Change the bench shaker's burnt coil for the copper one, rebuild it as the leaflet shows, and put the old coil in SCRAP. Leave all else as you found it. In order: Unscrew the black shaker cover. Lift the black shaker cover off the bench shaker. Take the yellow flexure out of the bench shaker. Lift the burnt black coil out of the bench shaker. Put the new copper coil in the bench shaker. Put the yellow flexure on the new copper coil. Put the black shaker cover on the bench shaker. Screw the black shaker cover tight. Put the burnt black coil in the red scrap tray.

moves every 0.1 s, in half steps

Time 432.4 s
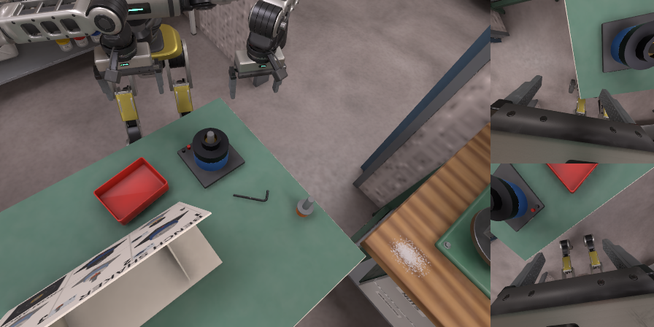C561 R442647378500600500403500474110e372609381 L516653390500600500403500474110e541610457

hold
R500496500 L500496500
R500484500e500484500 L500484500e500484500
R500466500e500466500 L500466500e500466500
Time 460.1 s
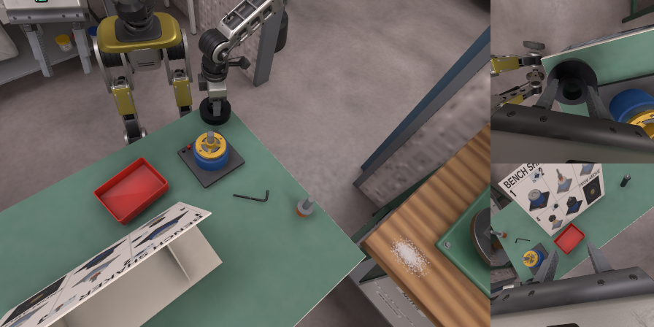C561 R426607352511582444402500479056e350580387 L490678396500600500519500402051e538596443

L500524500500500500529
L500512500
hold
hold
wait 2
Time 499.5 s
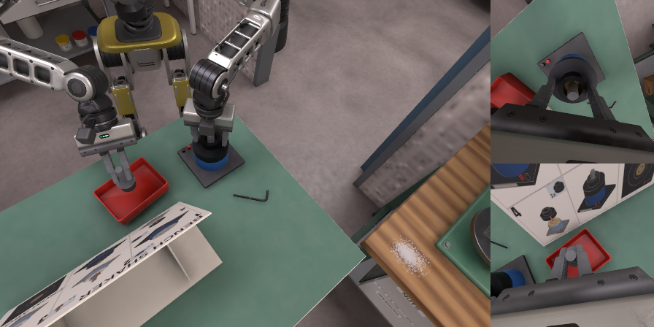C561 R441659324520582446406500465017e362605376 L489664357500600500599500489063e522608420

L500502502500490500500
L500504502500450500500
L500504500500406500500e500498500
L500504500500386500500
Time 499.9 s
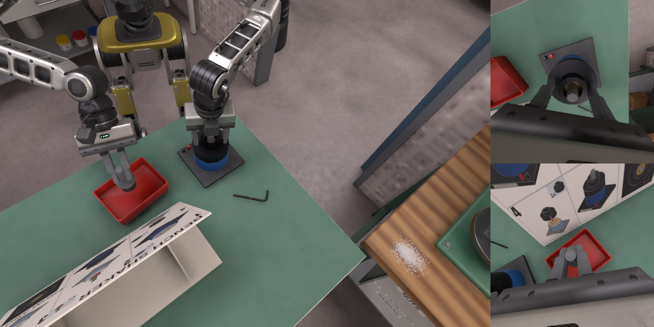C561 R441659324520582446406500465017e362605376 L489665357500600500597500526063e522608421

L500502500500382500500e500492502
L500500500500382500500
L500498500500382500500
L500500500500382500500e500492502
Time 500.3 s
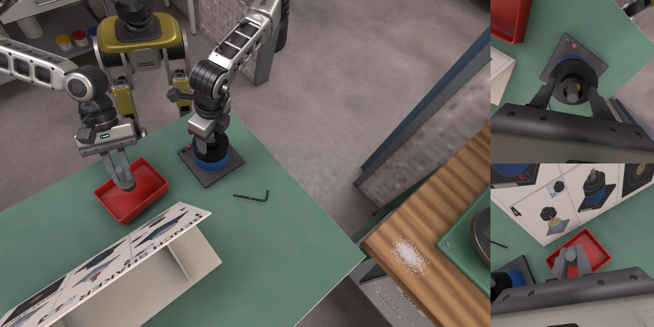C561 R441660324520582447406500465017e362605376 L489665357500600500540500592063e522607421

L502500500500382500500
L500498500500382500500
L500500500500382500500e496492496
L500500500500382500500
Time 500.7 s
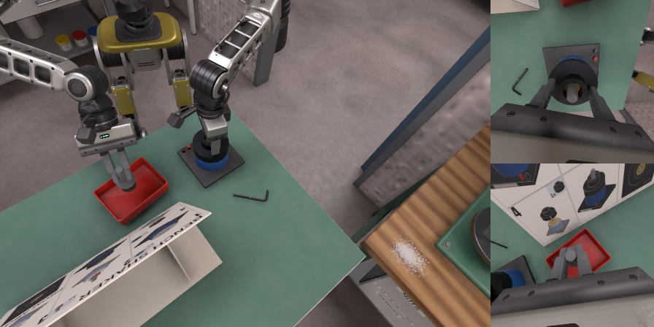C561 R441660324520582446406500465017e362605376 L489665357500600500453500588063e522605421

L500500500500382500500
L500500500500382500500e496490498
L500500500500382500500
L500498500500382500500
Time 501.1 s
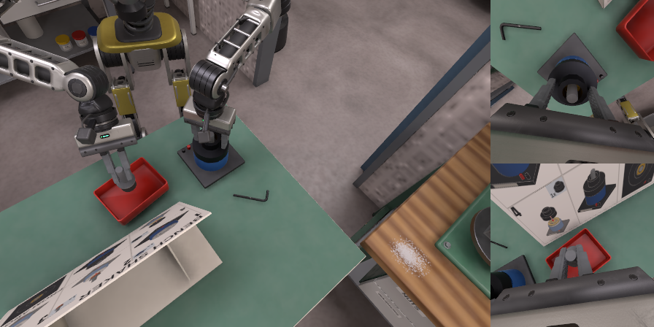C561 R441660324520582447406500465017e362605376 L489665357500600499402501519063e521603421

L500500502500382500500e496488498
L500500500500384500500
L500500500500384500500
L500500500500382500500e496490500
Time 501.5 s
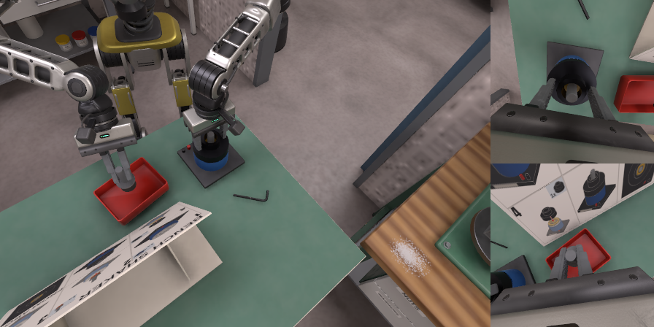C561 R441659324520582446406500465017e362605376 L489665357501600500424501435063e521602421

L500500500500386500500
L500498500500406500500
L500500500500432500460e498492500
L500500500500464500460
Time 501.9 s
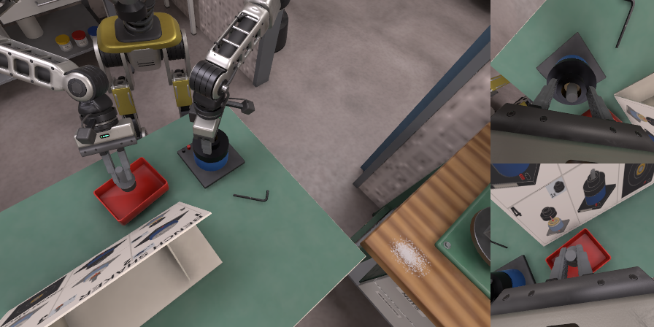C561 R442659324520582446406500465017e362605376 L489665357501600501485501401050e520599421

L498500498498490500460
L498500498498500500490
L498500498498508500490
L498500498498548500490
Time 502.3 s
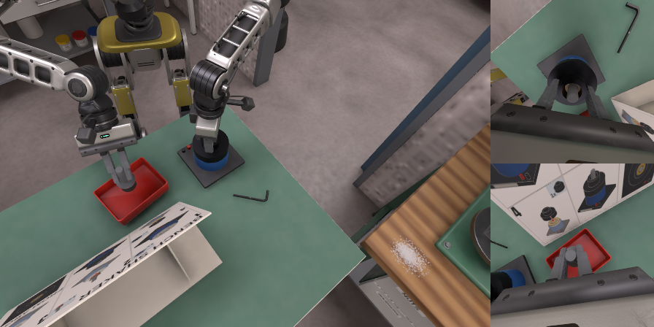C561 R442660324520582446406500465017e362605376 L489665357501600501488501401050e520599421

L498500498500592500500
L498500498500610502500e502508500
L498500498500614502500
L498500498500614502500
